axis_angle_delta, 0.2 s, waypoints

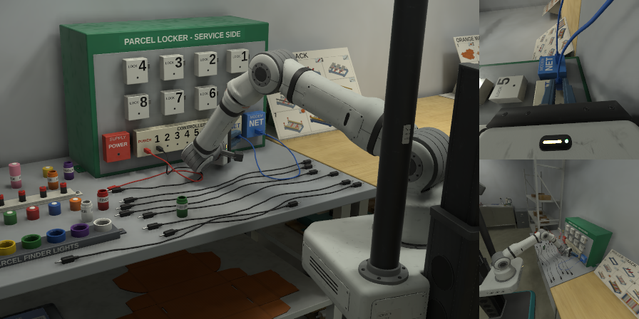R 765 159 72, 69 -73 0, 0 0 -100, 14. Base. Camera -940 721 618, 90 -30 -33, -31 -95 2

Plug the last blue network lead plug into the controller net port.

position: 0.0 0.0 0.1; rotation: 0.60 0.62 -0.50 0.1; gripper: 0.0
base: 0.0 0.0 0.0
